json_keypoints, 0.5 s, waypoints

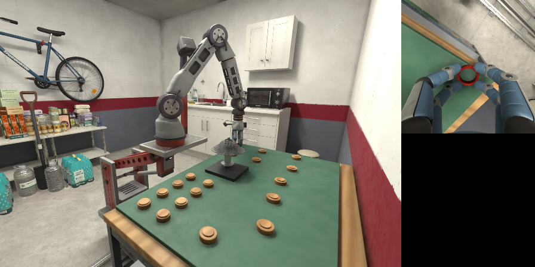R 520 349 26, 1 1 -100, -58 82 1, 22, tips 18 -20 146, 18 18 146, -18 19 146, -18 -19 146. Camera 994 -657 359, -59 77 -24, 80 61 1
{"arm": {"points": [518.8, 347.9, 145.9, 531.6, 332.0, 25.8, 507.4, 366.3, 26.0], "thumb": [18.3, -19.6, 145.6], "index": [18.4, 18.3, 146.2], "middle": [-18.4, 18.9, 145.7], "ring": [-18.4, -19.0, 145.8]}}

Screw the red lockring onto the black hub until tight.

{"arm": {"points": [519.7, 345.0, 165.0, 528.0, 335.0, 44.9, 512.5, 357.0, 45.0], "thumb": [18.3, -17.8, 145.4], "index": [18.4, 14.5, 145.6], "middle": [-18.4, 15.6, 145.1], "ring": [-18.4, -15.6, 145.3]}}
